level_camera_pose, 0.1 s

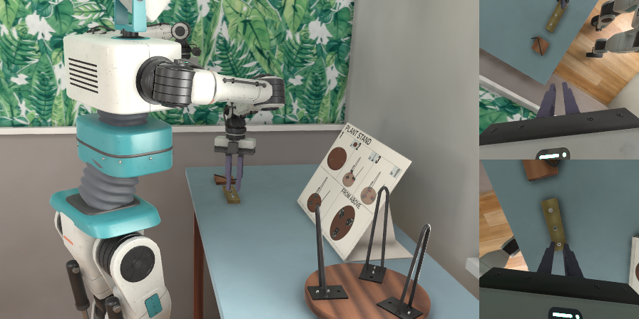R -2 615 1715, -1 100 -7, 98 0 -20, 22. L -197 386 1942, 0 100 0, -63 0 -78, 18. Base. Camera 666, 1 29 96, 100 -3 0
R499654679499600493598500480022 L451596735500600500437500422018 B500500500

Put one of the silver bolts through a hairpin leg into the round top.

R499656679 L451596736
